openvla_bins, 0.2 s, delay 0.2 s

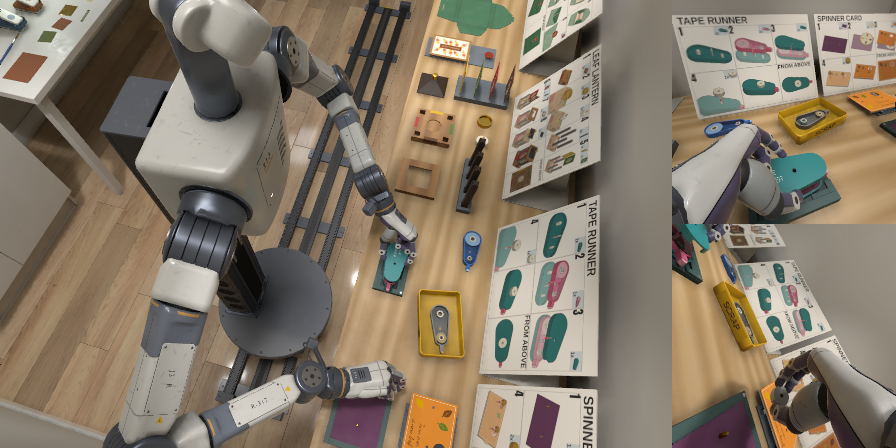R 123 376 1000, 52 60 61, 83 -52 -19, 20, tips 15 29 124, 24 64 125, 6 65 125, -10 42 56, -22 42 51. L 161 93 1162, -13 87 48, -96 -23 16, 31, tips 16 -15 124, 15 -77 125, 6 -45 63, -10 -43 56, -22 -41 51. Base. Camera 1942, 0 -45 -89

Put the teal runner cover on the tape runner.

128 128 128 128 128 128 14 128 128 128 128 128 128 128 128 128 128 128 128 128 128 128 128 128 128 128 127 129 41 128 128 128 128 128 128 128 128 128 128 128 128 128 128 128 128 128 128
